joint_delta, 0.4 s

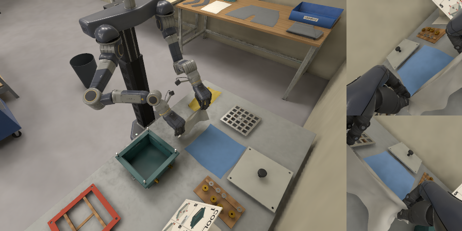R joints 56 67 -92 93 43 -53 38, 577 -217 110, 9 2 -100, 98 15 9, 0, tips 15 42 126, 24 52 126, 4 52 127, -12 47 122, -27 49 109. L joints -18 40 -15 82 -5 -78 20, 586 -37 153, 14 -3 -99, -97 22 -14, 0, tips 9 -41 124, 18 -50 125, 4 -55 127, -12 -47 122, -28 -49 109. Torso joints 647. Base. Camera 976 -631 916, -47 44 -76, 73 68 -5

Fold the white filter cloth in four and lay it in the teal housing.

R511542524504556507462500t502527489i495484494m501490495r500501500l500500500 L501500501501500499498500t509476490i502514494m501510495r500500500l500500500 B500500500
